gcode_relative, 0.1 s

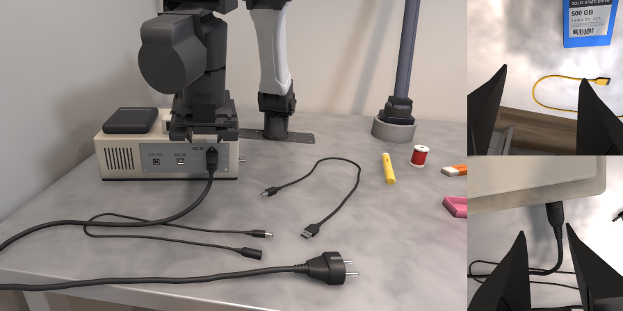R 347 -413 104, -21 -7 -98, -24 97 -2, 42. L 396 296 112, 4 -4 -100, -2 100 -4, 75. Camera 818 -288 301, -89 -14 -43, -16 99 2

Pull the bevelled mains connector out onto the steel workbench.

T1 G91 G1 X0.1 Y3.7 Z-13.6 A-1.0 B2.9 C-0.6 S42.0
T2 G91 G1 X0.0 Y0.1 Z0.0
